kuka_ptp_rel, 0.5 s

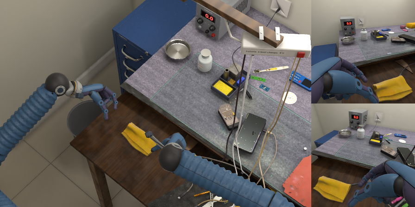R joints 102 16 -91 116 54 -71 127, 589 252 148, -9 57 -82, 98 -9 -17, 20, tips 17 16 144, 15 66 142, 6 35 77, -9 31 71. L joints 5 60 24 116 89 -72 32, 590 505 122, 0 -65 -76, -100 -5 5, 22, tips 16 -15 144, 15 -70 142, 6 -34 79, -9 -31 70. Torso joints 221. Camera -44 -324 1731, 40 37 -84, 65 -76 -2

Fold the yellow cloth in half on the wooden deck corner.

R: GRIP(19.4)
L: PTP_REL {A1 -2.30, A2 -3.37, A3 -3.81, A4 3.21, A5 -5.40, A6 3.82, A7 1.13}
L: GRIP(22.8)
